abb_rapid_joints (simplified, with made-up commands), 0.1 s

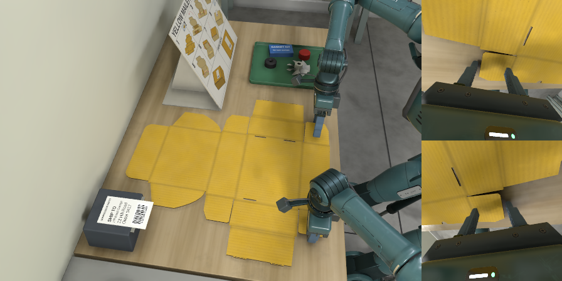R joints 100 40 -110 125 -90 63 86, 350 -87 21, 1 20 -98, -3 -98 -20, 60. L joints 75 74 -82 124 -88 78 47, 359 262 20, -1 -21 -98, -2 -98 21, 60. Torso joints 291. Base. Camera 504 871 909, 12 -69 -72, -99 -17 0
T_ROB_R: MoveAbsJ [100.0,40.1,-109.5,125.0,-90.4,63.4,85.6], v10, fine, tool0;
T_ROB_R: g_MoveTo 59.9;
T_ROB_L: MoveAbsJ [75.0,73.8,-81.9,123.5,-88.5,78.3,47.3], v10, fine, tool0;
T_ROB_L: g_MoveTo 59.7;
Set_torso [291.0];
Set_base [0.0,0.0,0.0];

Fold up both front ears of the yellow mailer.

T_ROB_R: MoveAbsJ [99.9,39.6,-108.3,124.7,-89.5,62.9,85.7], v80, fine, tool0;
T_ROB_L: MoveAbsJ [75.2,73.1,-81.1,124.1,-87.5,77.9,48.5], v100, fine, tool0;
